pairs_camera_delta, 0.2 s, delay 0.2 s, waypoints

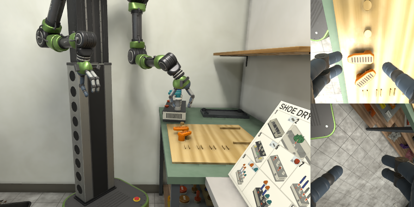R -302 -56 1013, 27 96 -4, 72 -23 -65, 60, tips 0 -39 145, 12 38 146, -12 38 146. L 138 8 1145, 2 98 20, 99 1 -15, 62, tips 0 40 145, 12 -39 146, -12 -39 146. Base. Camera 396, 1 -98 -21

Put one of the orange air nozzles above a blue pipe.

R: position x=+0 y=+0 z=+0 grip=-1 thumb thumb_x=+0 thumb_y=+0 thumb_z=+0 index index_x=+0 index_y=+0 index_z=+0 middle middle_x=+0 middle_y=+0 middle_z=+0 | L: position x=-6 y=+33 z=-52 rotation rx=+0.0 ry=+19.4 rz=+4.8 grip=+1 thumb thumb_x=+0 thumb_y=+1 thumb_z=+0 index index_x=+0 index_y=+0 index_z=+0 middle middle_x=+0 middle_y=+0 middle_z=+0 | base forward=+0 left=+0 turn_left=+0.0
